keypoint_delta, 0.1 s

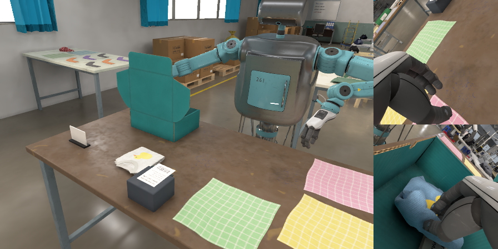R -130 547 1289, 13 99 -9, 81 -16 -56, 1, tips 18 40 123, 20 57 125, 4 54 124. L 499 464 876, 0 100 0, 80 0 60, 32, tips 15 -23 124, 21 -70 125, 4 -70 125. Base. Camera 1395, 1 42 91, 100 -3 0

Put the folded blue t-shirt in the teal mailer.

R501501499501499500494501505t500517493i500486495m500496498 L500500500504500503496500497t500500500i500500500m500500500 B500500500
